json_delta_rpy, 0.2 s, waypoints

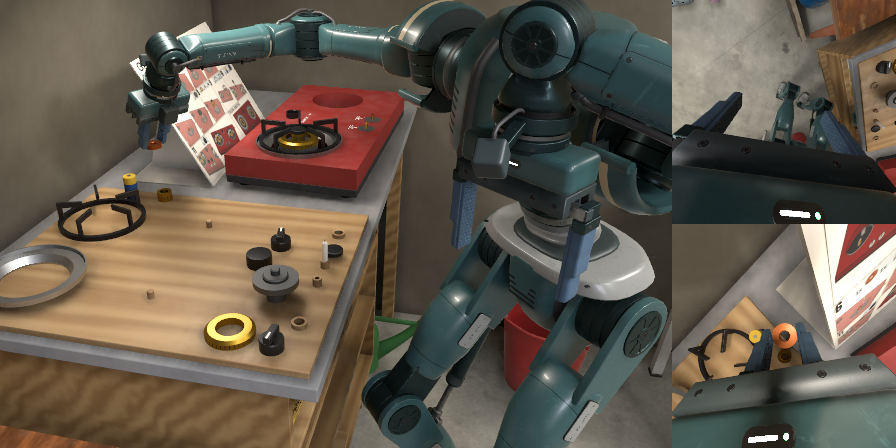R 475 -587 124, 15 -42 -90, -94 -33 0, 33. L 315 272 269, 0 0 -100, 22 -98 0, 110. Base. Camera 699 643 586, -41 -78 -48, -89 46 0

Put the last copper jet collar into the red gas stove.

{"right": {"position": {"x": -56.6, "y": 9.2, "z": 12.0}, "rotation": {"roll": 0.3, "pitch": 0.4, "yaw": -3.0}, "grip": 0.00}, "left": {"position": {"x": 0.0, "y": 0.1, "z": 0.0}}}
